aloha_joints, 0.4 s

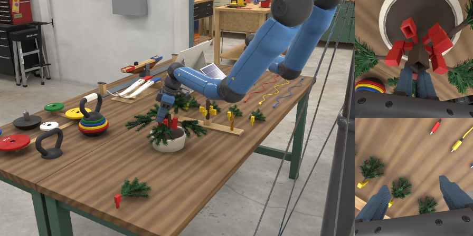R joints 36 21 87 5 -102 -172, 495 -496 160, 13 0 -99, -67 -74 -9, 94. L joints -20 29 66 -17 -85 58, 640 83 131, 28 22 -94, -62 79 0, 13. Torso joints 778. Base. Camera -234 1297 763, 50 -77 -39, -84 -54 -1
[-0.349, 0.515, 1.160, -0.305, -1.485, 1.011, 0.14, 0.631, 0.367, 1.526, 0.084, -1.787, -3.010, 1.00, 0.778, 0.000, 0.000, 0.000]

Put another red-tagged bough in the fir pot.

[-0.350, 0.514, 1.158, -0.304, -1.484, 1.011, 0.26, 0.631, 0.367, 1.526, 0.084, -1.787, -3.010, 1.00, 0.778, 0.000, 0.000, 0.000]
